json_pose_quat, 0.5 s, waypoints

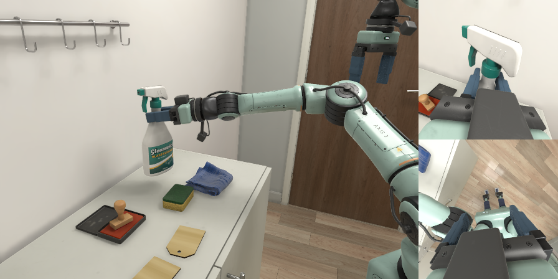R 296 28 374, 0 0 -100, 0 -100 0, 94. L 558 561 250, 52 83 -18, 85 -53 0, 37. Camera -277 728 500, 86 -36 -36, -38 -93 2
{"right": {"position": [0.296, 0.028, 0.374], "rotation": [0.000, 1.000, 0.000, 0.001], "gripper": 0.094}, "left": {"position": [0.558, 0.561, 0.250], "rotation": [0.310, -0.674, -0.370, -0.559], "gripper": 0.037}}

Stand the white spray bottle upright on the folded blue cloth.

{"right": {"position": [0.296, 0.027, 0.375]}, "left": {"position": [0.540, 0.444, 0.253], "rotation": [0.249, -0.705, -0.294, -0.595], "gripper": 0.033}}
